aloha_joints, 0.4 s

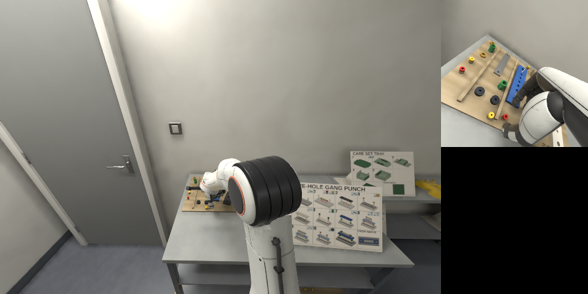R joints -4 16 117 -58 23 65, 651 4 62, -1 0 -100, 93 -37 0, 27, tips 21 33 176, 22 101 178, 9 62 105, -14 57 94, -31 56 84. Torso joints 510. Base. Camera 30 132 756, 85 -24 -46, -27 -96 0
[-0.072, 0.283, 2.050, -1.004, 0.396, 1.140, 0.20, 0.021, 0.033, 0.176, 0.022, 0.101, 0.178, 0.009, 0.062, 0.105, -0.014, 0.057, 0.094, -0.031, 0.056, 0.084, 0.510, 0.000, 0.000, 0.000]

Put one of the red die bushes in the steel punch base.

[-0.068, 0.284, 2.048, -0.999, 0.393, 1.132, 0.20, 0.022, 0.033, 0.176, 0.021, 0.100, 0.178, 0.009, 0.062, 0.106, -0.014, 0.057, 0.094, -0.030, 0.056, 0.084, 0.510, 0.000, 0.000, 0.000]
